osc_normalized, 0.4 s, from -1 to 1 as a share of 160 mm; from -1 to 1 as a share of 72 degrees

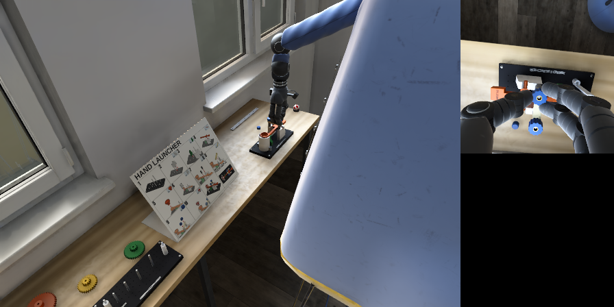R 611 -672 891, -1 1 -100, -4 100 1, 10, tips 0 -17 176, 15 16 178, -15 14 177. Base. Camera 8 454 1701, 50 -61 -62, -81 -58 -8

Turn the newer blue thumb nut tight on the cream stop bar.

[-0.010, 0.000, 0.037, -0.002, -0.005, 0.295, 0.80, 0.000, -0.171, 0.077, 0.000, 0.141, 0.053, 0.000, 0.110, 0.040, 0.000, 0.000, 0.000]
